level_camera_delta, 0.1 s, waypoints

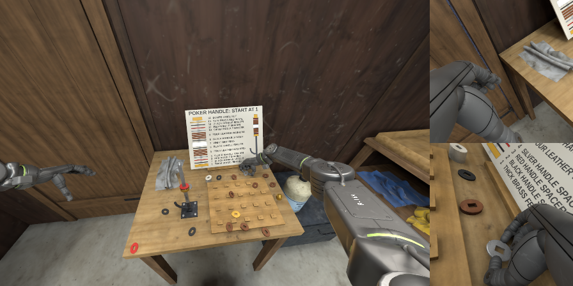R 169 623 511, -16 97 -20, -82 -2 57, 12, tips 15 21 90, 14 55 92, 5 36 60, -8 33 53, -18 33 48. L -458 419 296, 34 94 -2, -5 0 -100, 81, tips 13 10 103, 18 -89 104, 3 -90 105, -11 -90 102, -24 -88 86. Base. Camera 621, 0 62 78, 100 0 0

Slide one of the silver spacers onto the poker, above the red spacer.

R500498500500499500488t500503499i501494498m500500497r500500498l500500500 L500501501 B500500500
